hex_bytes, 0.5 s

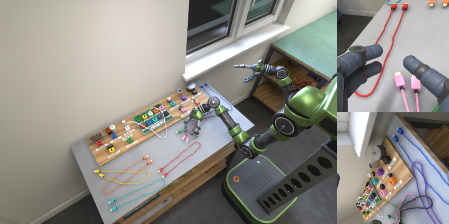R 480 971 1065, -70 62 36, 63 77 -11, 126, tips 0 -75 145, 12 74 146, -12 74 146. L 111 1104 691, -44 42 -79, -79 25 57, 24, tips 0 21 145, 12 -20 146, -12 -20 146. Base. Camera 1995, -1 79 61, 100 2 0

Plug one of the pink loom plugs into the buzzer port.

8008008008008008000008008008008008008008008008005BA8588D57D78157F9CF1800800800800800800800800800800800800
